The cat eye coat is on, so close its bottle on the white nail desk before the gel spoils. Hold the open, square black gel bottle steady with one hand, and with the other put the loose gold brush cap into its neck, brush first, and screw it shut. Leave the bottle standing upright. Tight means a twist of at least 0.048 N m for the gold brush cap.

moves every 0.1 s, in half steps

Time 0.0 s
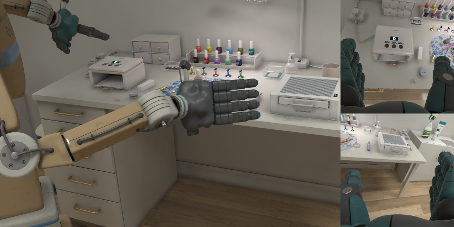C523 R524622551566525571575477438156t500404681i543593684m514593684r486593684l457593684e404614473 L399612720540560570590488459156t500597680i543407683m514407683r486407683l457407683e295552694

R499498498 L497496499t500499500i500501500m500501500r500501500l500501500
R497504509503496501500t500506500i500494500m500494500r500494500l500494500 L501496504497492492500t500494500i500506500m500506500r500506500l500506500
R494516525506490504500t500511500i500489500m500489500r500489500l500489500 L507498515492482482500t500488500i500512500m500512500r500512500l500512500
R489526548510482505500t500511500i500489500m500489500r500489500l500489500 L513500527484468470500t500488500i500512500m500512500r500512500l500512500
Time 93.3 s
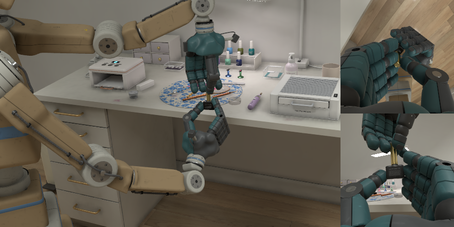C523 R518654612532439573593503463031t500466680i543522683m514522683r486522683l457522683e432654529 L517636615499600493519493402002t500519679i543491682m514491682r486491682l457491682e437590624

L492496501499602492500
L492496501497602492500
L492496501497600492500
L494496500499600492500
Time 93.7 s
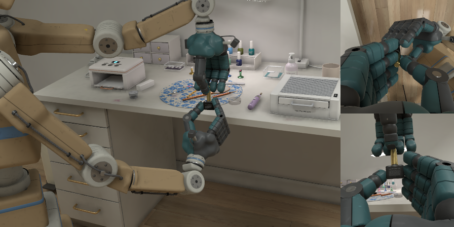C523 R518654612532439573593504463031t500466680i543522683m514522683r486522683l457522683e432654529 L517636615499600492444493417002t500519679i543491682m514491682r486491682l457491682e437590624

L494496500499600492500
L492496501499600492500
L492496501499602492500
L491496499500602494500
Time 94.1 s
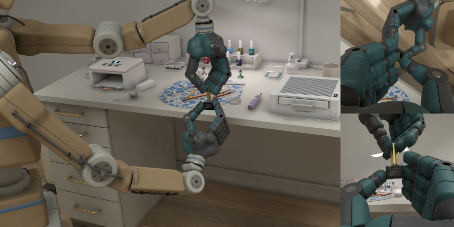C523 R518654612532440573593504463031t500466680i543522683m514522683r486522683l457522683e432654529 L518636615499600492402498480002t500519679i543491682m514491682r486491682l457491682e437591624

L491494499500600494500
L491494499499600492500
L492496501499600492500
L492496501500600494500
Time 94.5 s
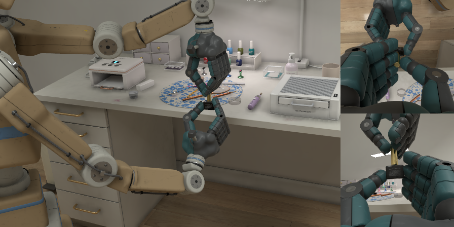C523 R518654612532439573593504463031t500466680i543522683m514522683r486522683l457522683e432654529 L518636615499600492416504554002t500519679i543491682m514491682r486491682l457491682e437591624

L492496501500600494500
L492496501500602494500
L490496501500602494500
L490494501499600492500
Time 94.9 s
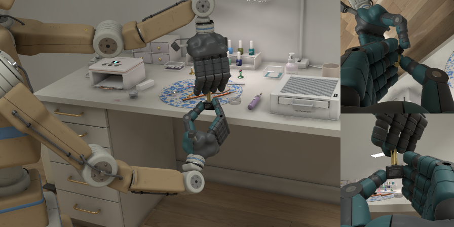C523 R518654612532439573593504463031t500466680i543522683m514522683r486522683l457522683e432654529 L517636615499600493479507597002t500519679i543491682m514491682r486491682l457491682e437590624

L490496501497594492500
L492496501498586494500r500504498
L492496501501576496500
L492496501501564496500
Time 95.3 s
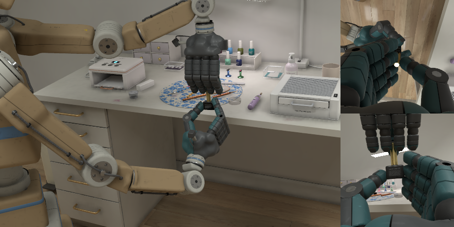C523 R518654612532439573593504463031t500466680i543522683m514522683r486522683l457522683e432654529 L517636615499600492544508590002t500519679i543491682m514491682r486491682l457491682e437590624

L492496501501556496500
L492496501501554496500
L490496501501556496500
L490496501498556494500
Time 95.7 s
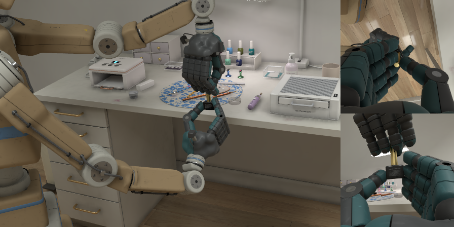C523 R518654612532439573593503463031t500466680i543522683m514522683r486522683l457522683e432654529 L517636615499600493578506563001t500519679i543492682m514492682r486492682l457492682e437591624

L492496501499554496500
L492496503501554496500t500492497r500502499
L492494501501550496500
L492496501499538496500
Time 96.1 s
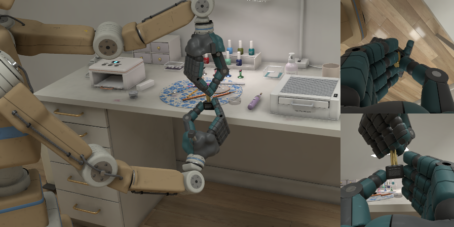C523 R518654612532439573593503462031t500466680i543522683m514522683r486522683l457522683e432654529 L517636615499600492595503531001t500518679i543492682m514492682r486492682l457492682e437591624

L492496501499524498500
L492496503
hold
hold
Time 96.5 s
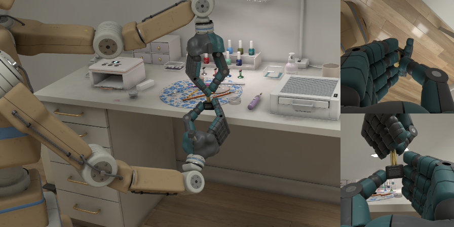C523 R518654612532439573593503462030t500466680i543522683m514522683r486522683l457522683e432654529 L517636615499600492599503516000t500518679i543492682m514492682r486492682l457492682e437591624

hold
hold
hold
hold
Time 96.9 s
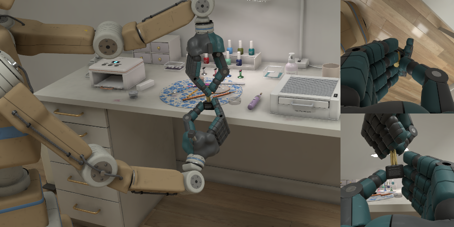C523 R518654612532439573593503462030t500466680i543522683m514522683r486522683l457522683e432654529 L517636615499600492599503517000t500518679i543492682m514492682r486492682l457492682e437591624

R496492499 L492494501
R496482499e515478506 L492484501e501472497
R496466499e517458507 L492466501e499452498
R495450497e515446508 L490450501e499432496
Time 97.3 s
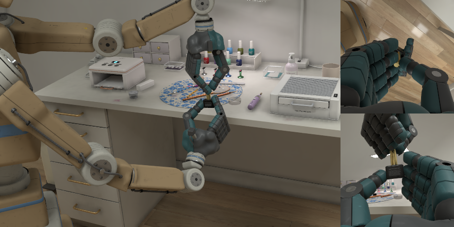C523 R518651612532439573593503462030t500466680i543522683m514522683r486522683l457522683e431652529 L517633615499600492599503517000t500518679i543492682m514492682r486492682l457492682e437588624

R493442498e512446504 L490444501e498422494
R493444498e512444504 L490446501e500420494
R496448499e515442508 L492450501e500422494
R496454499e520440508 L492456501e500426494
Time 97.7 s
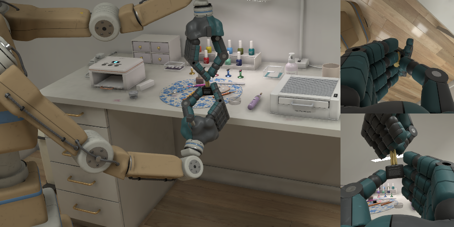C523 R518640612532439573593503462030t500466680i543522683m514522683r486522683l457522683e430642529 L517621615499600492599503517000t500518679i543492682m514492682r486492682l457492682e436574623

R496458499e523436511 L490460501e498430494
R496468499e535426518 L490470501e498436494
R493482498e530450515
Re520478510
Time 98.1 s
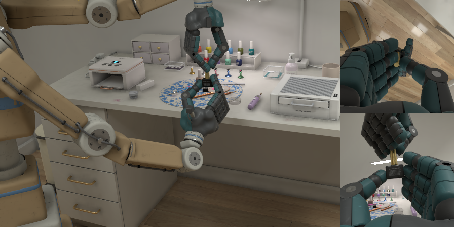C523 R518634612532439573593503462030t500466680i543522683m514522683r486522683l457522683e433631530 L517616615499600492599503517000t500518679i543492682m514492682r486492682l457492682e436565623

hold
R496490499
hold
Rt500514496i500494498m500495498r500494498l500494498
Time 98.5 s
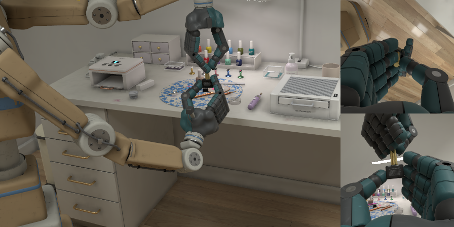C523 R518634612532439573593504462030t500466680i543522683m514522683r486522683l457522683e433631530 L517616615499600492598503517000t500518679i543492682m514492682r486492682l457492682e436565623

Rt500505498i500498499m500498499r500498499l500498499
Rt500499500i500501500m500501500r500501500l500501500
Rt500499500r500501500l500501500 L490496501500502500500
Rt500499500i500502500m500502500r500502500l500502500
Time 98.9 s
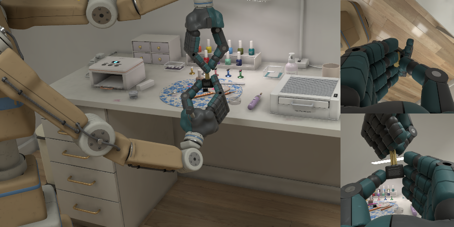C523 R518634612532439573593504462033t500464680i543523683m514523683r486523683l457523683e433631530 L517616615498600492599503517000t500518679i543492682m514492682r486492682l457492682e436564623

Rt500498500i500503500m500503500r500503500l500503500
Rt500495500i500506500m500507500r500506500l500506500 L487496500t500496499i500501500m500501500r500501500l500501500
Rt500489500i500513500m500515500r500513500l500513500
Rt500491500i500512500r500512500l500512500
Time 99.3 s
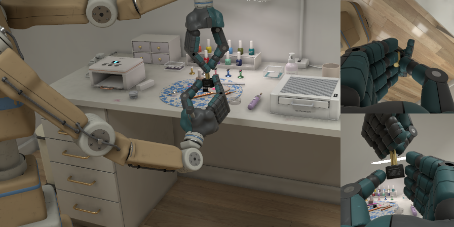C523 R518634612532439573593504463043t500461680i543529683m514529683r486529683l457529683e433631530 L517616615498600492599503516001t500518679i543491683m514491683r486491683l457491683e436564623

Rt500495500m500509500
Rt500500501i500504500r500504500l500504500 Li500502499m500502499r500502499l500502499
Rt500503500
Lt500495498
